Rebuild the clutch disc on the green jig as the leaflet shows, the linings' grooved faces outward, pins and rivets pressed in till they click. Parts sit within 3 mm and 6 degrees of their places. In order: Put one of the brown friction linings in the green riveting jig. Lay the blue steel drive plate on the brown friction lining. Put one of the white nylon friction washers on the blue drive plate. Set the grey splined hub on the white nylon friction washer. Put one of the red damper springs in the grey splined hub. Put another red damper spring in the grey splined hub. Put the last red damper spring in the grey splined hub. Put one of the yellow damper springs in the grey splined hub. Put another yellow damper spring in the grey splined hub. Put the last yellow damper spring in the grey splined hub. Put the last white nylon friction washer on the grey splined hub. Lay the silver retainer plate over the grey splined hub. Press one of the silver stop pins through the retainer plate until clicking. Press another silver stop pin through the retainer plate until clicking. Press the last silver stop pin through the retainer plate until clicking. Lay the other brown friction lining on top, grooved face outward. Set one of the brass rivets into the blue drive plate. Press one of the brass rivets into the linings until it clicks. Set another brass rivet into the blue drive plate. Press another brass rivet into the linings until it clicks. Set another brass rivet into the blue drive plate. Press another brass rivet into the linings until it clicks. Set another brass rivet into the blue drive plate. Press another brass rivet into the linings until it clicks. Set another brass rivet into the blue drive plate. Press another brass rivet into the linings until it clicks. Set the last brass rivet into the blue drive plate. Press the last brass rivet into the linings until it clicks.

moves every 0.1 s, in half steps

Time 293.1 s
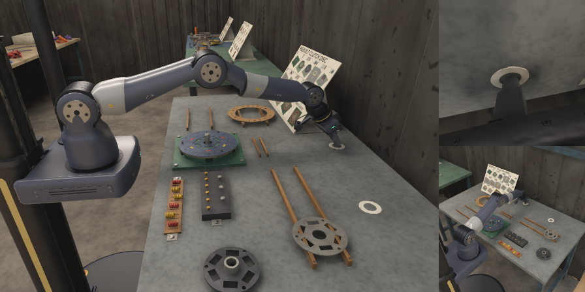C527 R601620484555583511480500598000e490543461

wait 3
R499500499
R492502497500502503500
R482504496500502506500
R468504493499500510500
R449506488496500516500
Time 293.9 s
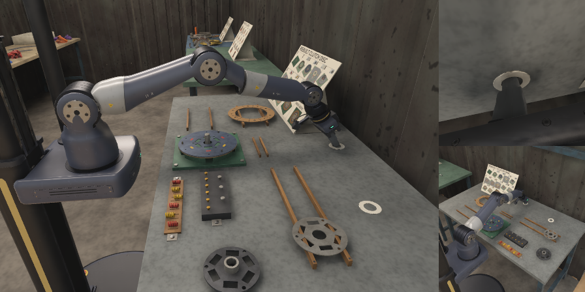C527 R599620483553584510481500598000e489540461

R436508484496500521500
R427506483496500524500
R422506481494500525500
R422508481494500525500
R427510483496500524500
